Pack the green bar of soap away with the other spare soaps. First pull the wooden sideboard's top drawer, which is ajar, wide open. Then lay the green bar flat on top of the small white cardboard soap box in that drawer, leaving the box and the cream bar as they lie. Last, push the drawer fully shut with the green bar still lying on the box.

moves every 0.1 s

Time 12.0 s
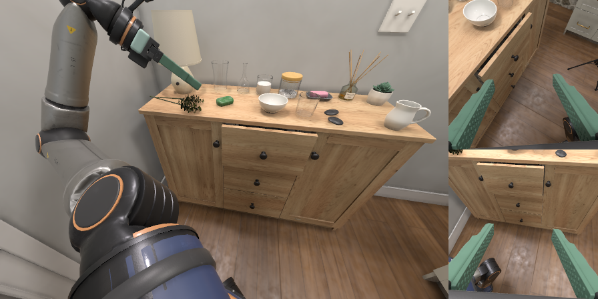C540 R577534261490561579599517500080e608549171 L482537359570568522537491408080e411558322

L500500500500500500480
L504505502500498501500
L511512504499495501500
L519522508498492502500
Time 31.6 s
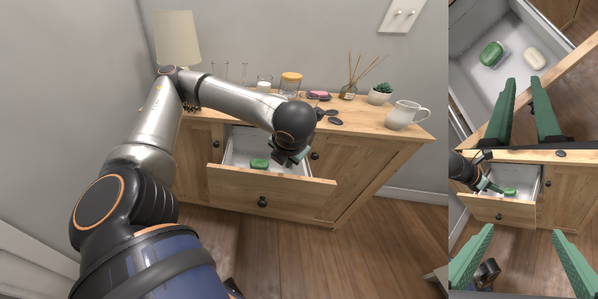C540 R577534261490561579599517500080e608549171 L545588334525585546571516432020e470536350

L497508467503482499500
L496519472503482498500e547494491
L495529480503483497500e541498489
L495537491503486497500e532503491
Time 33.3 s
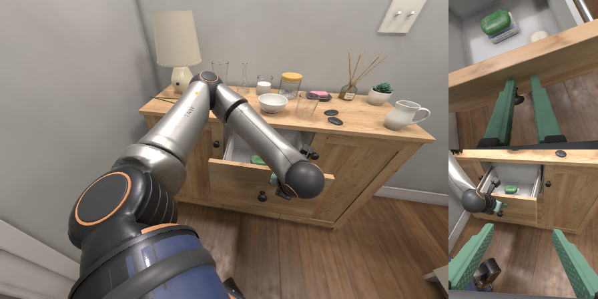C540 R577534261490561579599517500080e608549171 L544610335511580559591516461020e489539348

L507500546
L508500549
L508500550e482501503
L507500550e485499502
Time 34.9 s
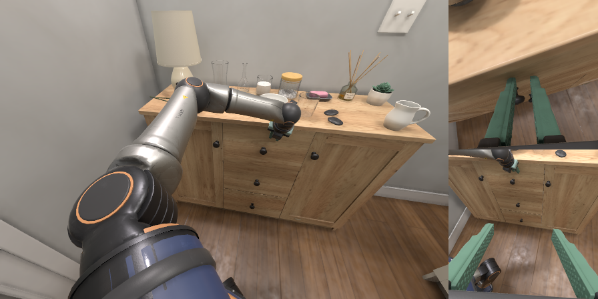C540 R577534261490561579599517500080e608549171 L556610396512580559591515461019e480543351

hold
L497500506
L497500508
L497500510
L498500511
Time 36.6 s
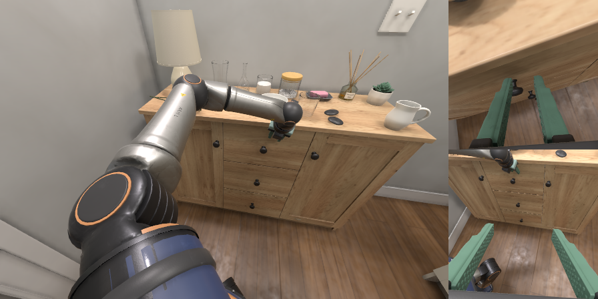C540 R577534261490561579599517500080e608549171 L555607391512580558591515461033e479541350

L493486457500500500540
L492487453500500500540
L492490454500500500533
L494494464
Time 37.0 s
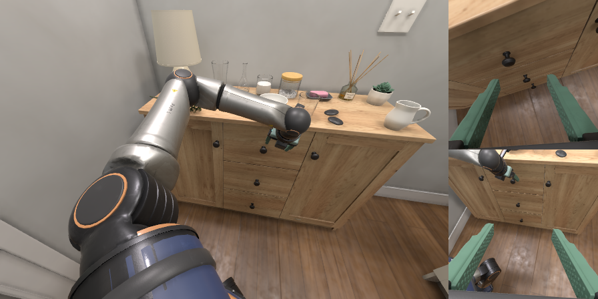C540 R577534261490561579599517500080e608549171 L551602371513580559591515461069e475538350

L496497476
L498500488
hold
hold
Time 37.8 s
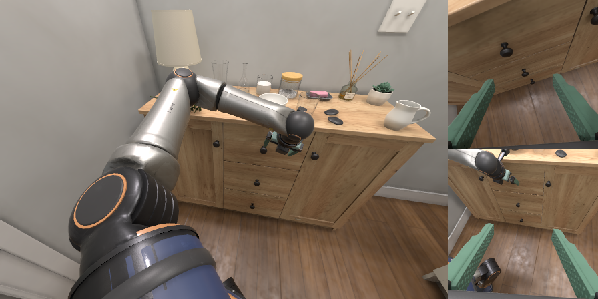C540 R577534261490561579599517500080e608549171 L551602367512580558591515461080e476538350

hold
hold
hold
hold
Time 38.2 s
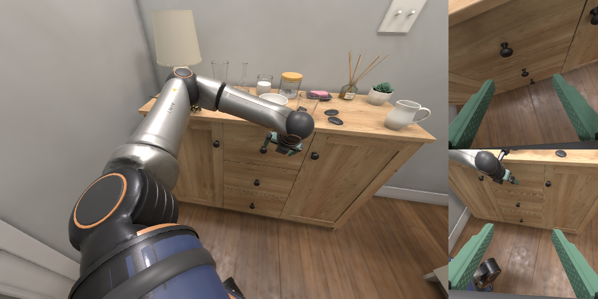C540 R577534261490561579599517500080e608549171 L551602367512580558591515461080e476538350

done
